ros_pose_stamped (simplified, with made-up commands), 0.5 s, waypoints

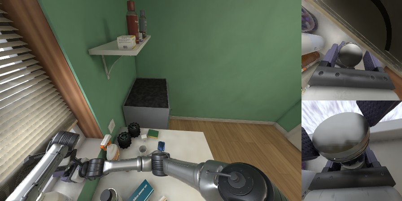R 675 -15 187, 80 47 -36, 51 -86 0, 60. L 678 -14 270, 28 41 -87, 83 -56 0, 70. Base. Camera 206 -74 809, 42 -68 -60, -85 -53 0
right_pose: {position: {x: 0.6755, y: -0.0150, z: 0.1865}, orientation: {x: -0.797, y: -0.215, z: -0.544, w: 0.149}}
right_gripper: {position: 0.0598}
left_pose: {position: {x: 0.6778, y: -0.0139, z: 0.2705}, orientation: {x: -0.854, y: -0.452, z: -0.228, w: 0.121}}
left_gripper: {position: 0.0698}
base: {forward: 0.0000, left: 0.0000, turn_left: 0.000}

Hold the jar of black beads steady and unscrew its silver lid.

right_pose: {position: {x: 0.6755, y: -0.0152, z: 0.1865}, orientation: {x: -0.797, y: -0.215, z: -0.544, w: 0.150}}
right_gripper: {position: 0.0499}
left_pose: {position: {x: 0.6802, y: -0.0166, z: 0.2705}, orientation: {x: -0.960, y: -0.109, z: -0.255, w: 0.030}}
